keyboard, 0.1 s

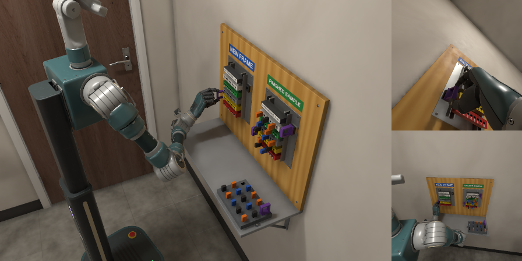R 68 865 1358, 92 -2 40, -2 -100 0, 19, tips 15 24 124, 15 72 125, 6 45 62, -10 43 56, -22 42 51. Base. Camera 1974, -2 62 79, 100 3 0

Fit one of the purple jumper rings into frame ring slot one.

> x15
